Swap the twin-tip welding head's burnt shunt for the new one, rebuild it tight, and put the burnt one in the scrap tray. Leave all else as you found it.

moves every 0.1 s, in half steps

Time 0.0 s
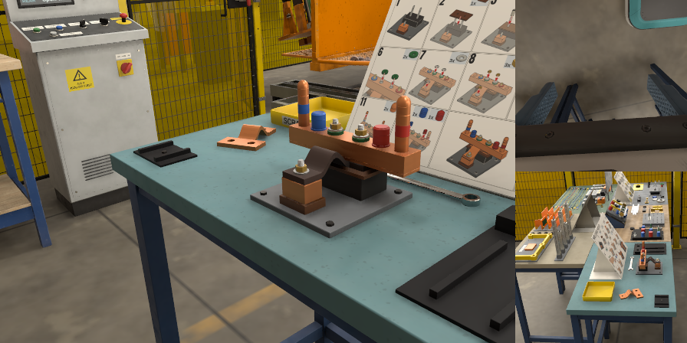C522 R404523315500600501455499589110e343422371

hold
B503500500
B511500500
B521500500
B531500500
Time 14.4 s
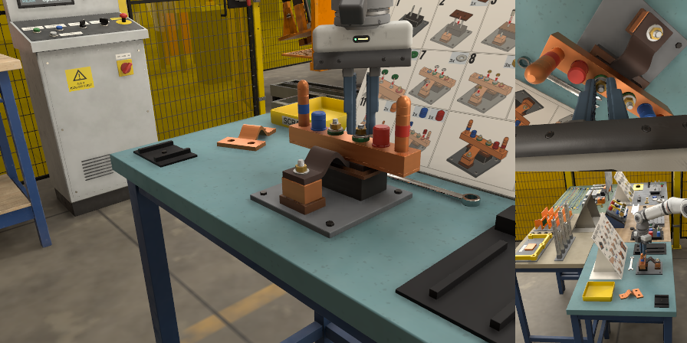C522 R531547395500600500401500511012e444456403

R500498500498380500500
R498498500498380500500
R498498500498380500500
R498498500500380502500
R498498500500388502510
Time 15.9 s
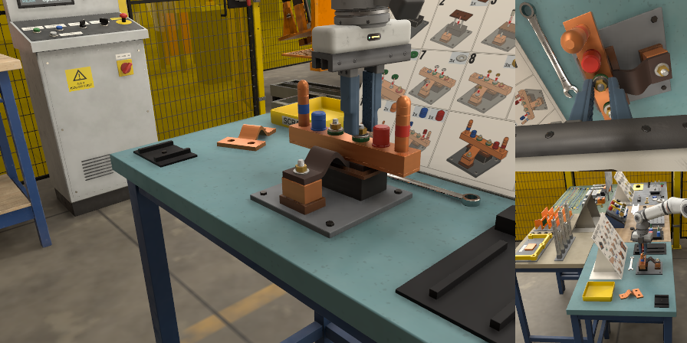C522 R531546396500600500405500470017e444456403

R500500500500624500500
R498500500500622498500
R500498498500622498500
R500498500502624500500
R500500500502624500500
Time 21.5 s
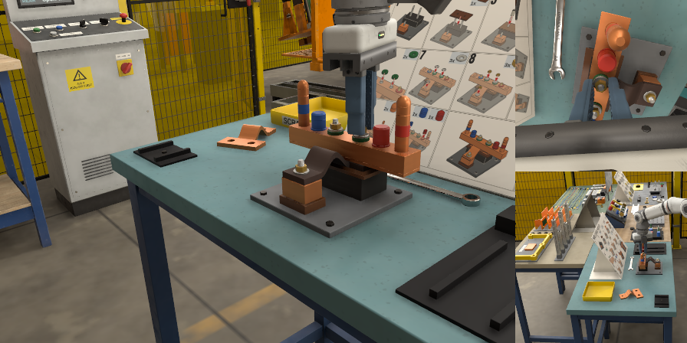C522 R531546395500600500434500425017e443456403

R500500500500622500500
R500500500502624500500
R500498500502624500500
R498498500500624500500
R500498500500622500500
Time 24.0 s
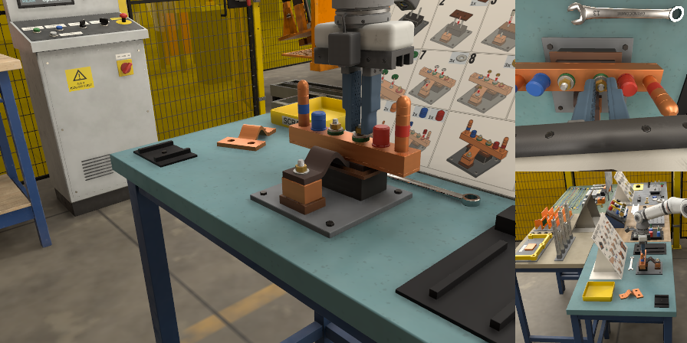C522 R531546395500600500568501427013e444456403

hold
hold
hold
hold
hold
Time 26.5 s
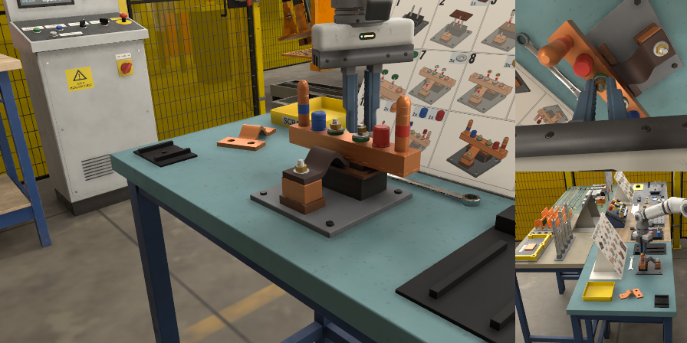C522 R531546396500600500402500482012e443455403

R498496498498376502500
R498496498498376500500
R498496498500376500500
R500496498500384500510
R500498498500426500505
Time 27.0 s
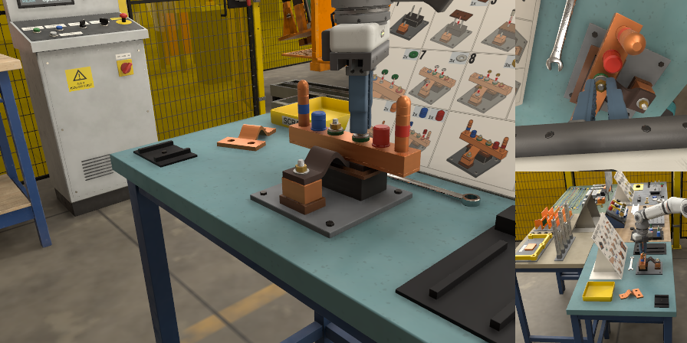C522 R531546395500600500466500406012e443455403

R500498500498470500500
hold
R498500502500508500500
R498500498500548500500
R500498498500590500500
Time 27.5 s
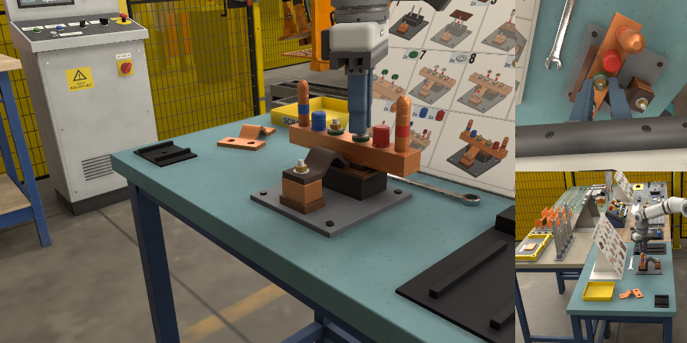C522 R531546395500600500452500412017e443455403

R500498500500614500500
R500500500502618500500
R500500500502620498500
R500500500500620498500
R500500502500618500500
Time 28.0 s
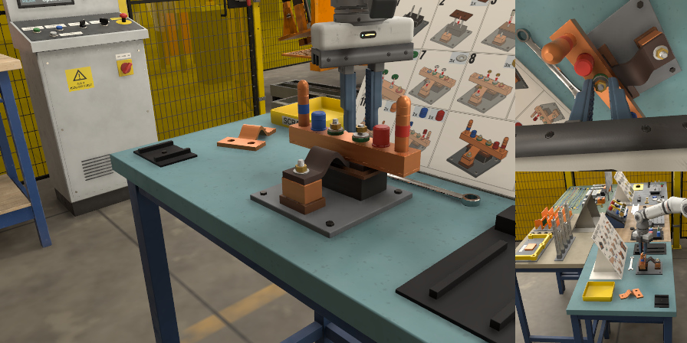C522 R531546395500600500400500498017e443455403

R500500500500618500500
R500500498500620500500
R498498500500620500500
R500498500502618500500
R500500500502618500500
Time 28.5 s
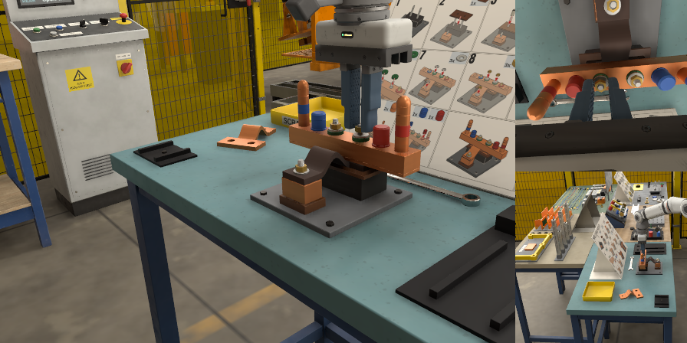C522 R531545396500600500440500580017e443455403

R500500498500620500500
R498500500500620500500
R500500502500618498500
R500500500500618498500
R500498500502620500500
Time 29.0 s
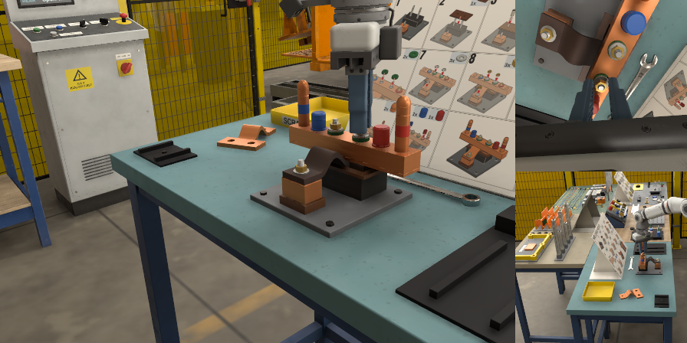C522 R531546395500600500539500592017e443455403

R500498500502620500500
R500500498500618500500
R500500500500618500500
R500500500500620500500
R500500500500620498500
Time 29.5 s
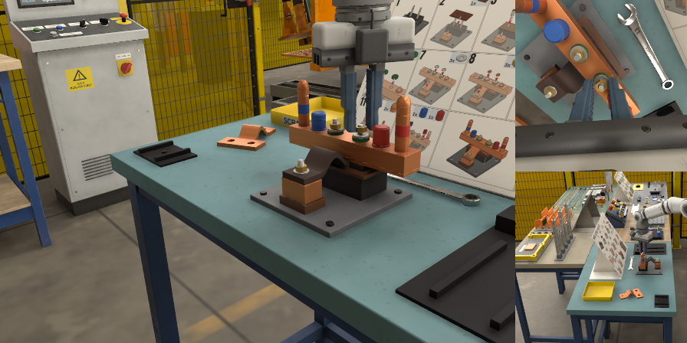C522 R531546395499600500600501500017e444456403

R498500500500618498500
R498498500502618498500
R500498500502620500500
R500500500500612500483
R500500500500572500500
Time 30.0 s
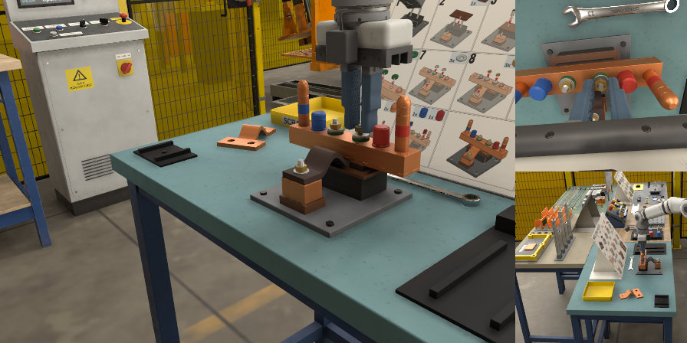C522 R531546395500600500554500416017e443456403

hold
R500498498500506500500
hold
hold
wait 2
R500500500500452500500
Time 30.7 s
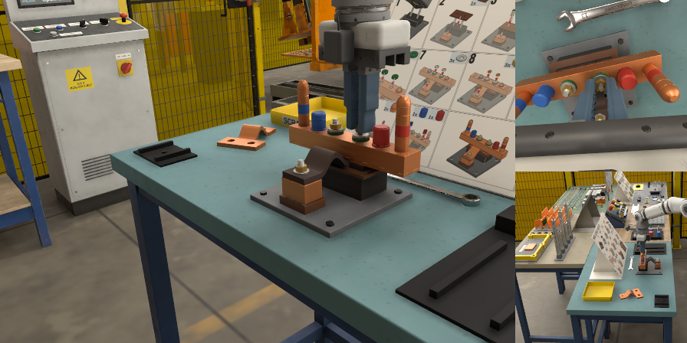C522 R531546395500600500549500413012e443456403

R500500500500404500500
R500500500500380500500
R500500500500380500500
R498500500500380500500
R498500500500380500500
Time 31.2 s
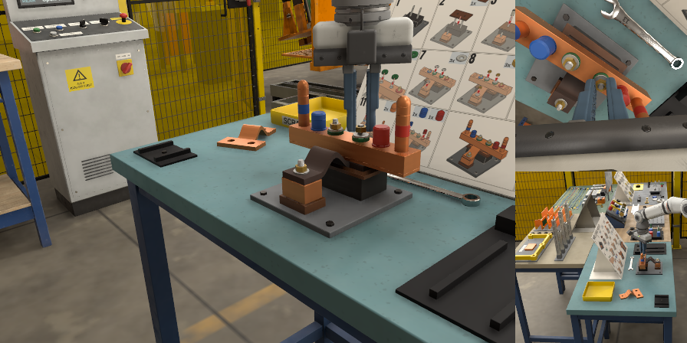C522 R531546395500600500600500490012e443455403

R498500500498380500500
R498500500498380500500
R498500500498378502500
R498498500498378502500
R498498500498380502500
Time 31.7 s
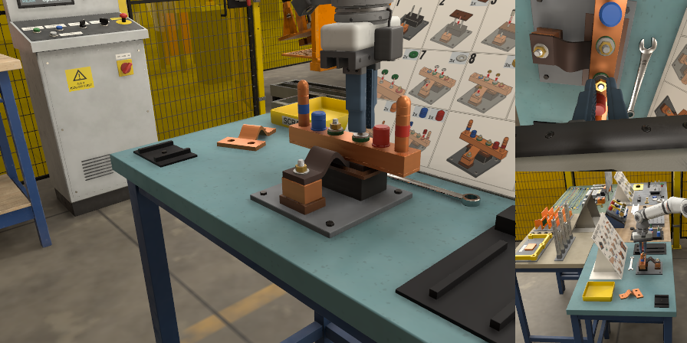C522 R531546395500600500557500582012e443455403

R498498500500380502500
R498498500500380502500
R498498500498380500500
R498498500498380500500
R498498498498378502500
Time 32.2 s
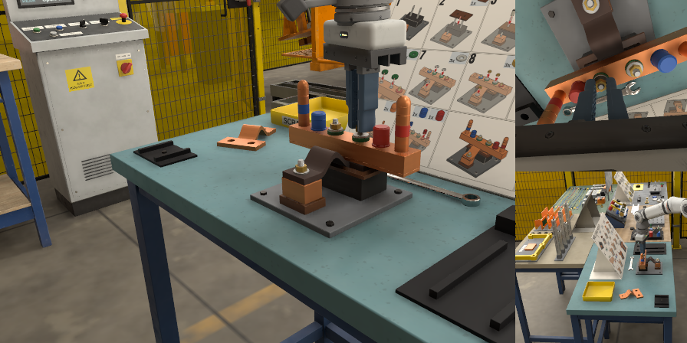C522 R531545396500600500456500590012e443455403

R498498498498378502500
R498498498498380500500
R498498498500380500500
R498498498500380500500
R498498498498380500500
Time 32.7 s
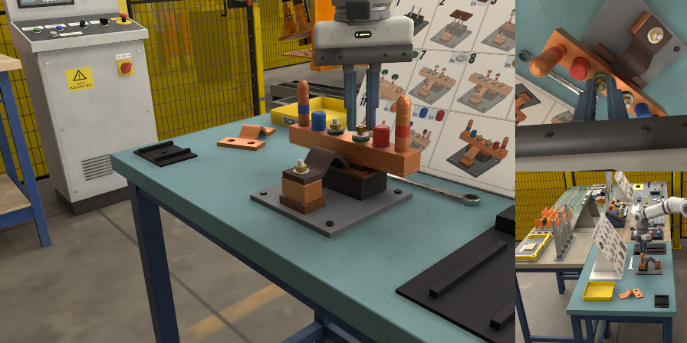C522 R531545396500600500400500504012e443455403

R498498498498380500500
R498498498498378500500
R500496498500386500500
R500494498500426500500
R500492500
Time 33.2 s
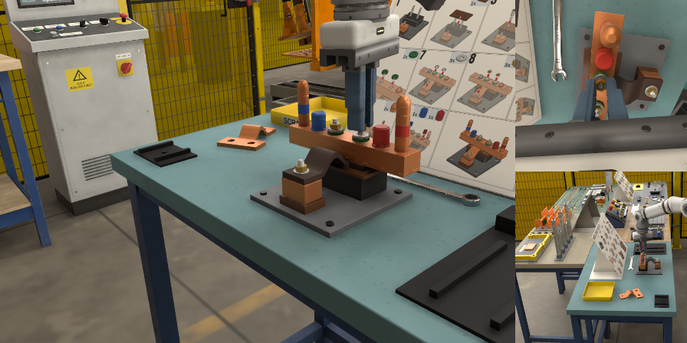C522 R531545395500600500436500423012e443455403

R500492500
R500496500500500500500
hold
hold
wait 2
R500484500500502500500
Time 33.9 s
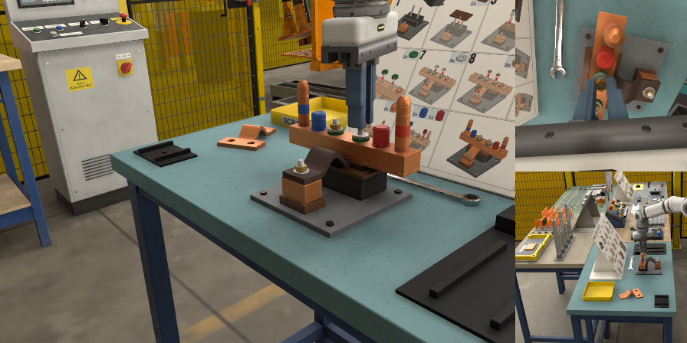C522 R531544395500600500440500420012e443455403

R495470495500508500500
R476470477500536500500
R455488456500566500500
R440508438500592500500
R433522431500604500500
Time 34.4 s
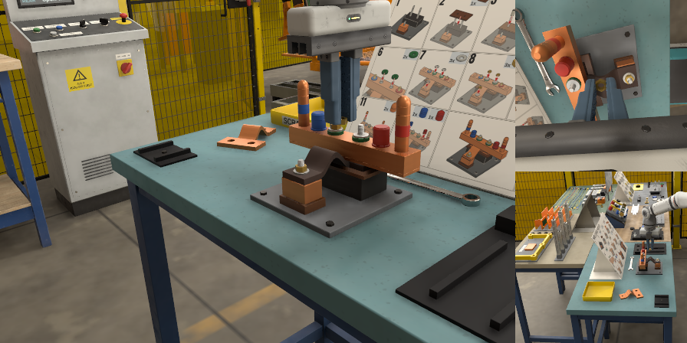C522 R521541386500600500409500460012e437448400

R433538431500608500500
R438550437500610500500
R447568445500610502500
R459578456500608500500
R471582472500600500500
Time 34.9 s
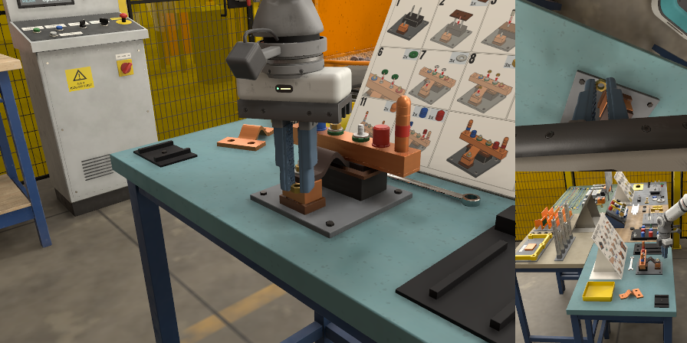C522 R509555373500600500410500544012e433446392

R483576484500586500500
R493560493500558500500
R497542496500530500500
R498520500
hold
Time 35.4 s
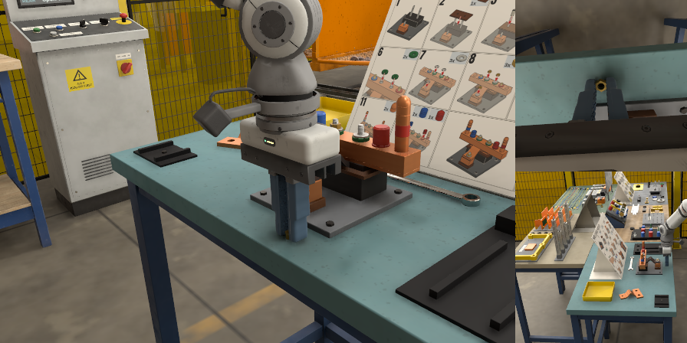C522 R506568370500600500439500579012e437451390

R500502500500500500500
hold
R500502500500500500510
R500502500500500500509
hold
hold
